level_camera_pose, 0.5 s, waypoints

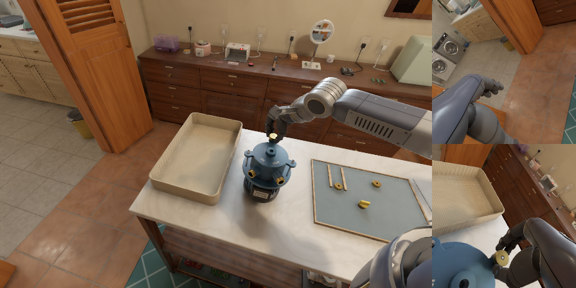R 195 439 488, 0 100 0, -30 0 95, 20, tips 15 27 124, 24 62 126, 7 63 125, -10 42 56, -22 41 51. L -490 337 184, 0 100 0, 53 1 -85, 96, tips 15 12 123, 21 -106 124, 4 -106 125, -13 -107 122, -28 -104 102. Base. Head -12 45. Camera 644, 1 70 71, 100 -1 0
R549610372500600500470500595020t500500500i500500500m500500500r500500500l500500500 L378584296500600500553501415096t500500500i500500500m500500500r500500500l500500500 B500500500 E500500

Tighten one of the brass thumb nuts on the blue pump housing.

R549610372500600499560500580005t502510498i499492497m500493498r499501499l500501499
